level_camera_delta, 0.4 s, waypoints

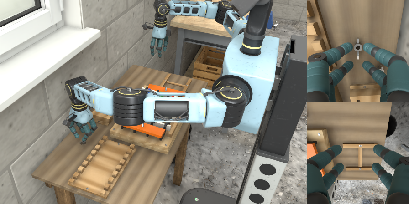R 58 696 1382, 0 100 0, 36 0 93, 50, tips 19 -34 131, 19 33 131, -19 33 131, -19 -34 131. L -238 827 902, 1 100 0, -89 1 46, 16, tips 19 16 131, 19 -16 131, -19 -16 131, -19 16 131. Base. Camera 836, 3 59 81, 100 -4 0

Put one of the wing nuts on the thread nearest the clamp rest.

R500500500500500500501t500500500i500500500m500500500r500500500 L498525497501498501500t500499500i500500500m500500500r500500500 B500500500
